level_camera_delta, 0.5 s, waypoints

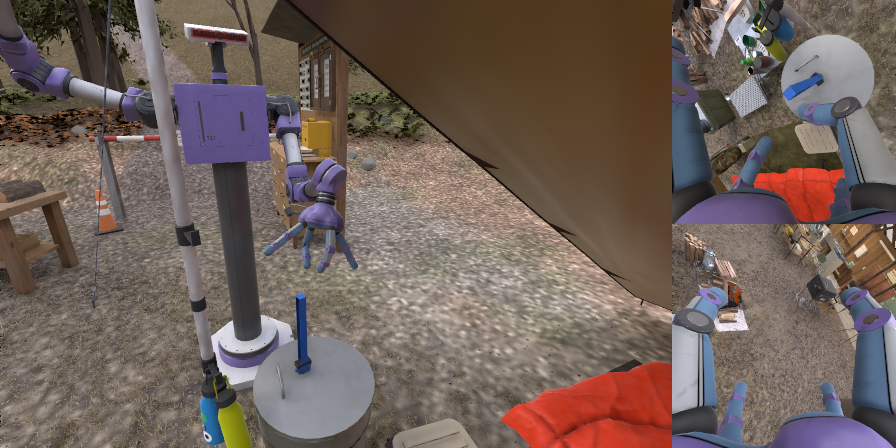R -965 -191 717, -37 47 -80, -90 4 44, 195, tips 0 -110 179, 109 0 179, 0 109 179, -109 0 179. L -59 436 791, -16 88 -45, -54 30 79, 60, tips 0 39 179, 146 0 158, 0 -40 179, -146 0 158. Camera 1345, 0 36 93, 100 -1 0

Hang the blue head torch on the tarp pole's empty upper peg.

R500500500500500500500 L462609474507501502499t500499500i500500500m500500500r500500500
